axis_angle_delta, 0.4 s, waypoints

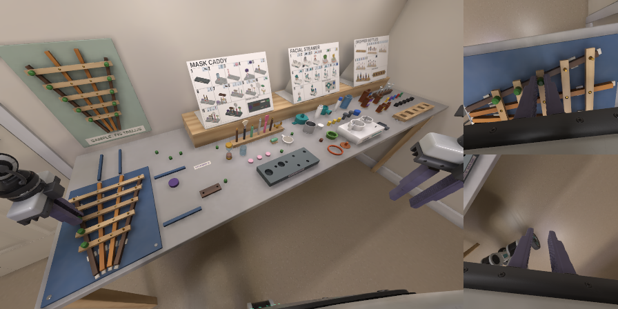R 290 -462 198, 1 0 -100, -62 -79 0, 30. L 422 464 44, 0 0 -100, 94 34 0, 14. Base. Head -7 45. Camera 151 -10 544, 70 -9 -71, -13 -99 0

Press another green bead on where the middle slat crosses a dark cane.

right position: 0.0 0.1 0.0; rotation: 0.91 0.39 -0.10 0.5
left position: 0.0 0.0 -0.8; rotation: -0.18 -0.52 -0.83 0.6; gripper: 0.0
base: 0.1 0.0 0.0
